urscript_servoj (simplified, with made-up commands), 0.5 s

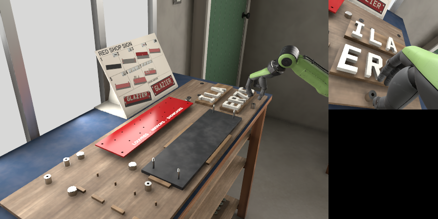R joints 19 19 103 -90 30, 556 -308 75, 0 0 -100, 86 -52 0, 30, tips 15 24 124, 23 69 126, 6 69 125, -10 40 66. Torso joints 738. Base. Camera 506 894 579, 33 -83 -45, -93 -37 1
servoj([0.3277, 0.3251, 1.8029, -1.5664, 0.5262])
rq_move(177)
set_thumb([0.015, 0.024, 0.124])
set_index([0.023, 0.069, 0.126])
set_middle([0.006, 0.069, 0.125])
set_ring([-0.010, 0.040, 0.066])
set_torso([0.738])
set_base([0.000, 0.000, 0.0000])

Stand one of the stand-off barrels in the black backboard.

servoj([0.3004, 0.3198, 1.7632, -1.4973, 0.5229])
set_thumb([0.015, 0.025, 0.124])
set_index([0.023, 0.069, 0.125])
set_torso([0.739])
set_base([0.000, 0.000, -0.0004])
